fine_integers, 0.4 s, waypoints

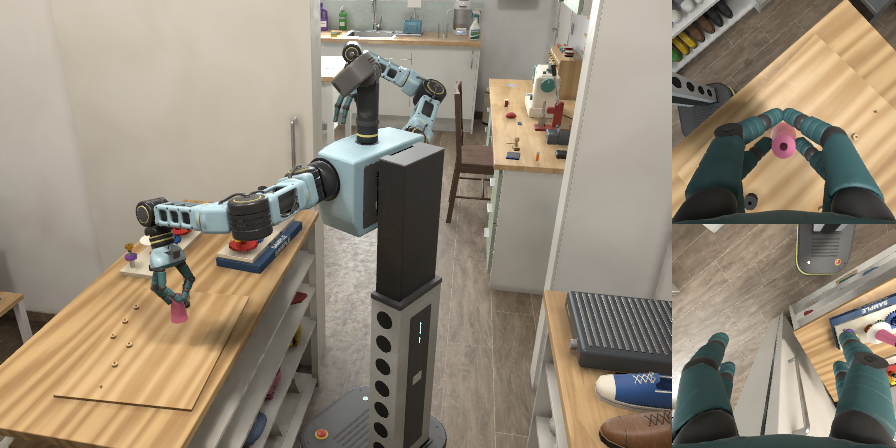R 392 -329 397, 0 0 -100, 0 100 0, 112, tips 19 -66 131, 19 66 131, -19 66 131, -19 -66 131. L 180 582 162, -43 10 -90, 22 98 1, 0, tips 19 5 131, 19 -8 130, -19 -20 131, -19 20 131. Base. Camera -975 1264 979, 61 -67 -43, -74 -67 -1
39208,-32946,39660,0,-31398,32,11170,1856,-6587,13115,1857,6571,13121,-1857,6571,13121,-1857,-6572,13121,17981,58244,16162,-2885,-26753,-782,0,1863,521,13062,1857,-797,13029,-1857,-2030,13093,-1857,1984,13102,0,0,0

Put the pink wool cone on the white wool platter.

39216,-32946,39659,0,-31389,-2,11170,1856,-6583,13116,1857,6567,13123,-1857,6567,13122,-1857,-6567,13123,30849,54486,19570,-10161,-25197,-2403,0,1863,272,12986,1857,-453,12968,-1857,-1479,12931,-1857,1335,12935,-1,-2,2
